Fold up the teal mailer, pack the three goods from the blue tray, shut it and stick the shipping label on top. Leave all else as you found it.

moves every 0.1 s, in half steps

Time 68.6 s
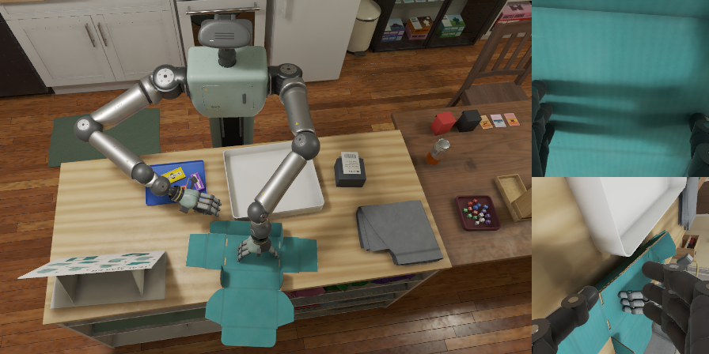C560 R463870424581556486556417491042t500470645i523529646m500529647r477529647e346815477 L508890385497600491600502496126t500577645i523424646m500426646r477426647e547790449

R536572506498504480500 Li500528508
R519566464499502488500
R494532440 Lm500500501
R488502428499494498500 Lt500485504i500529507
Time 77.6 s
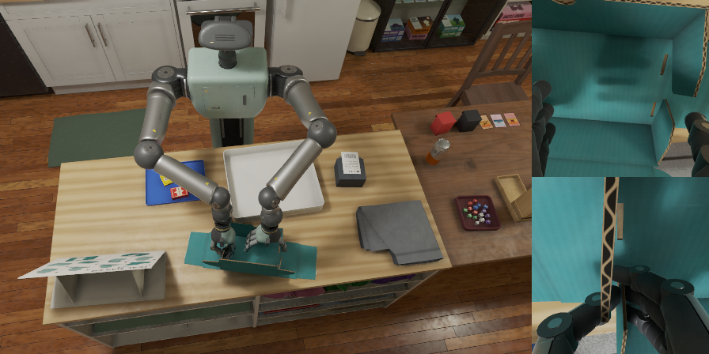C560 R474887384500593463600499499000t500493643i523499643m500508647r477505646e412794440 L518869388494599487599504486126t500575645i523427647m500427646r477426647e563775456

L581466528481558521500i500499500
L576480524480562524500
L569486517479562525500
L557496511479560522500
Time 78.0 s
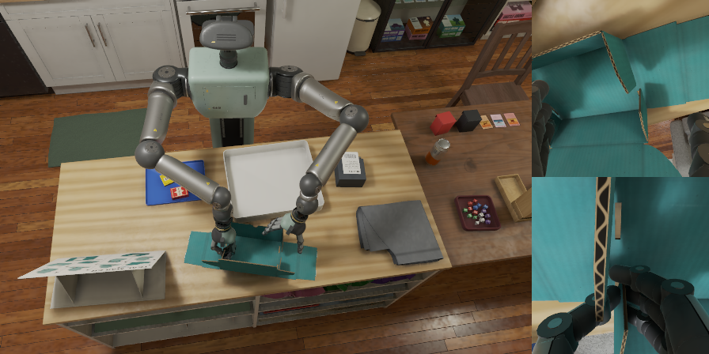C560 R475887384500593463600500499000t500493643i523499643m500508647r477504646e412794440 L534864392469593480581514443126t500576645i523426646m500426647r477426647e589775472

L552500507479562522500
L542504504477562523500
L536512502477562523500
L528520498477562523500e498544484
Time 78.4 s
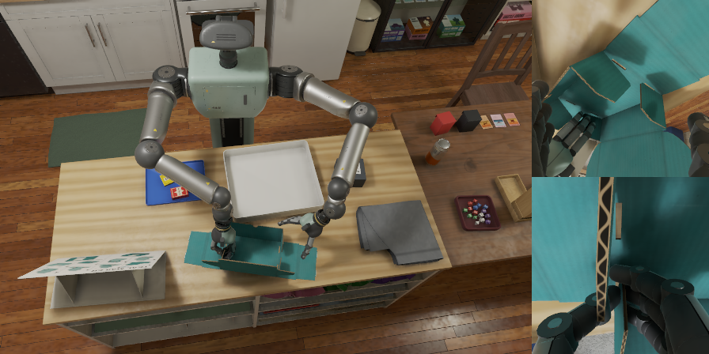C560 R475887384500593463600500499000t500493643i523499643m500508647r477504646e412794440 L544865393445582485543513411126t500576645i523426646m500426647r477426647e598781478

L517524496476562522500e481546467
L507530495476560522500
L501534494477562523500
L498524497484544516500
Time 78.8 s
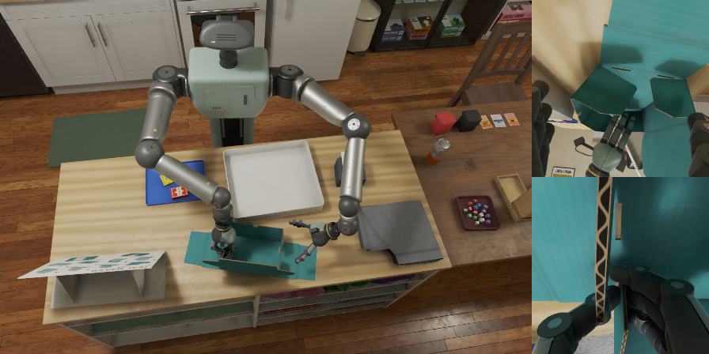C560 R475887384500593463600500499000t500493643i523499643m500508647r477504646e412794440 L546871392428569502497500400126t500576645i523426646m500426647r477426647e591790470

Rt500512495m500486494
L498498504498502501500
hold
hold
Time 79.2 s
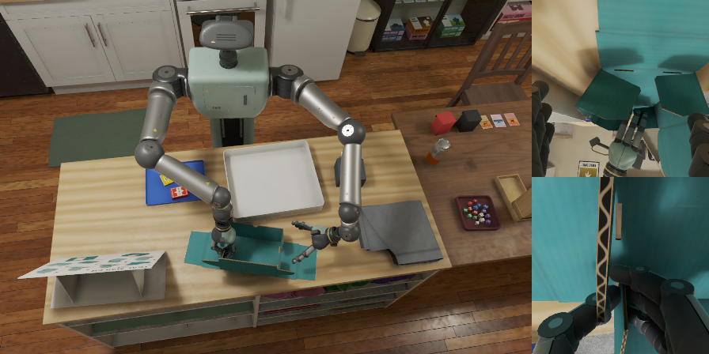C560 R475887384500593463600500499000t500493644i523499643m500508647r477504646e412794440 L546872392426567506489496401126t500576645i523426646m500426647r477426647e589791467

hold
Lt500504498i500495498m500495498r500495498
Lt500513492i500486493m500486493r500486493
Lt500522484i500478486m500477486r500478486
Lt500523482i500478485m500478485r500477484
